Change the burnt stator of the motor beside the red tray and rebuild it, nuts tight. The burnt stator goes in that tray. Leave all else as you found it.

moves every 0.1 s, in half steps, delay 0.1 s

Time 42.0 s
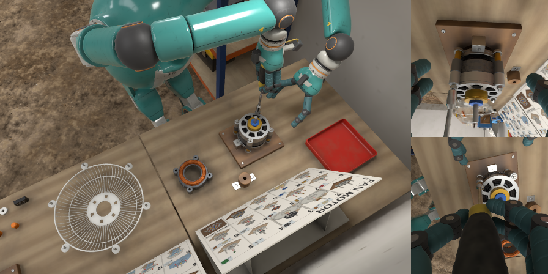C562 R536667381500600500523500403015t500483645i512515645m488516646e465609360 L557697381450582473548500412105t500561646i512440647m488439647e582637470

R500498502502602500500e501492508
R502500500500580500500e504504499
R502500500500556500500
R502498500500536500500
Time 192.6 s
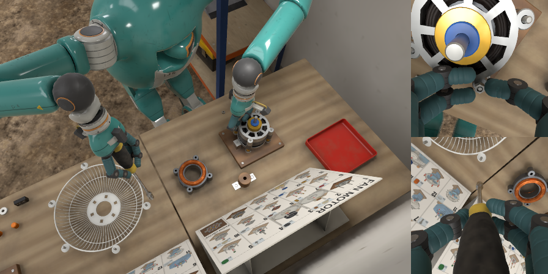C562 R451666318523594475527519594015t500483645i512515645m488516646e368633348 L523702372500600500445500417007t500513629i512489631m488490630e562629433

Lt500501500i500505500m500500501
Lt500500499i500500499m500501499
Lt500498498i500500499m500503498
L500502500500496500500m500502498
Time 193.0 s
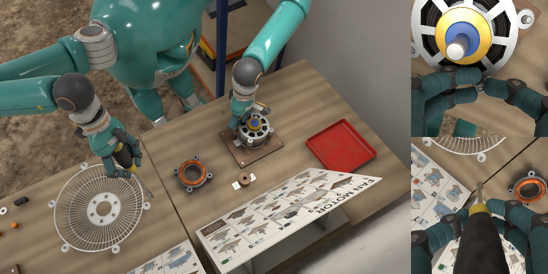C562 R451666318523594475527519594015t500483645i512515645m488516646e368633348 L523702372500600500445500417003t500513629i512494631m488491631e562629433

L500500500500472500500t500498499
L502498502500450500500e494484503
L502490502500462500500m500503499
L500482500500486500500
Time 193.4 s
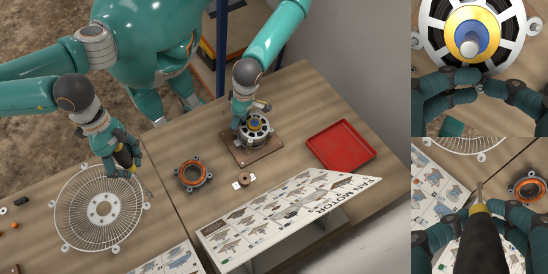C562 R451666318523594475527519594015t500483645i512515645m488516646e368633348 L523702372500600500462500408003t500512629i512493630m488491631e561627434

L500482500
L500484500
L500488500
hold
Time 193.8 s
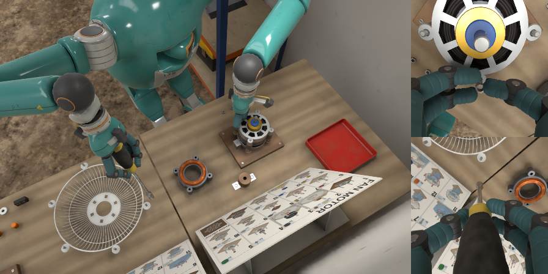C562 R451665318523594475527519594015t500483645i512515645m488516646e368633348 L523698372500600500468500405003t500512629i512493630m488491631e561625435

Li500501500
hold
L500498500
L500486500
L498468500500498500500t500498499m500504498
